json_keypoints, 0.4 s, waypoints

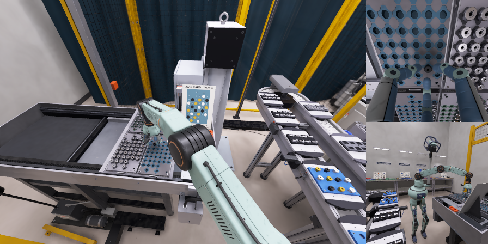R 563 389 16, 0 0 -100, 56 83 0, 29, tips 0 -22 147, 19 11 146, -19 11 146. Base. Camera 54 212 626, 75 1 -66, 2 -100 0
{"arm": {"points": [563.4, 388.6, 135.6, 549.7, 368.7, 15.6, 577.3, 409.0, 15.7], "thumb": [0.0, -22.2, 146.7], "index": [19.5, 11.4, 146.4], "middle": [-19.5, 11.4, 146.0]}, "base": [0.0, 0.0, 0.000]}

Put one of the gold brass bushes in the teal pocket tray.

{"arm": {"points": [556.8, 328.8, 160.1, 541.9, 308.4, 40.1, 570.8, 349.4, 40.1], "thumb": [0.0, -22.1, 146.5], "index": [19.7, 11.6, 146.3], "middle": [-20.1, 11.8, 146.1]}, "base": [-0.7, -0.3, 0.000]}
